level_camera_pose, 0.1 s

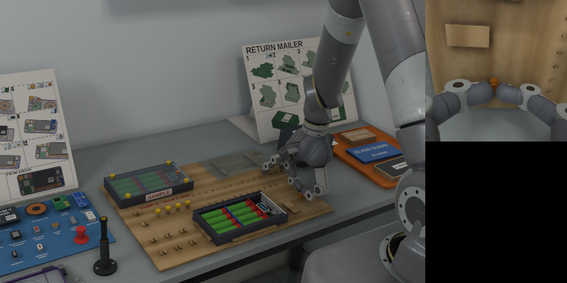R 276 694 1067, -2 100 3, -53 -3 85, 2, tips 0 -15 158, 30 115 164, 0 10 160, -30 116 165. Camera 720, 3 47 88, 100 -7 0
R569674517498600503447497585002t500500500i500500500m500500500r500500500

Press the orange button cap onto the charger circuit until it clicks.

R569674517498600503447497585000t500505498i500492505m500493497r500494504
